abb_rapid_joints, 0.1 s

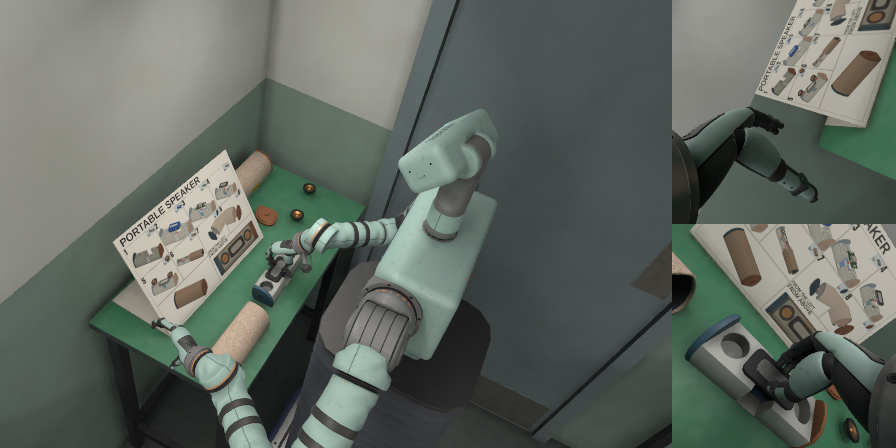R joints 10 22 -43 118 24 -99 79, 361 -94 56, 1 0 -100, 100 4 1, 20, tips 12 23 104, 17 55 105, 4 55 105. L joints -3 60 -27 119 -9 -31 59, 434 299 135, 61 8 -79, -73 45 -51, 81, tips 13 10 103, 18 -89 104, 3 -89 105. Torso joints 356. Base. Camera -11 800 1263, 18 -67 -72, -89 -43 18
T_ROB_R: MoveAbsJ [10.0,21.8,-43.2,117.7,24.4,-98.6,78.8], vmax, fine, tool0;
T_ROB_R: g_MoveTo 19.6;
T_ROB_R: Set_thumb [12.2,22.8,104.3];
T_ROB_R: Set_index [17.5,55.1,105.2];
T_ROB_R: Set_middle [3.7,55.0,104.9];
T_ROB_L: MoveAbsJ [-2.6,59.8,-27.0,119.3,-9.5,-31.2,58.8], vmax, fine, tool0;
T_ROB_L: g_MoveTo 80.6;
T_ROB_L: Set_thumb [12.7,10.3,103.3];
T_ROB_L: Set_index [17.8,-89.0,104.3];
T_ROB_L: Set_middle [3.4,-89.5,105.3];
Set_torso [355.7];
Set_base [0.0,0.0,0.0];

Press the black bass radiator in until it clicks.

T_ROB_R: MoveAbsJ [10.1,22.4,-44.4,115.6,23.0,-96.0,79.2], vmax, fine, tool0;
T_ROB_R: g_MoveTo 19.7;
T_ROB_R: Set_thumb [12.6,22.9,104.5];
T_ROB_R: Set_index [17.7,55.7,105.5];
T_ROB_R: Set_middle [3.7,55.3,105.1];
T_ROB_L: MoveAbsJ [-2.3,59.8,-27.2,119.1,-9.3,-31.2,58.8], vmax, fine, tool0;
Set_base [-0.1,0.0,0.0];
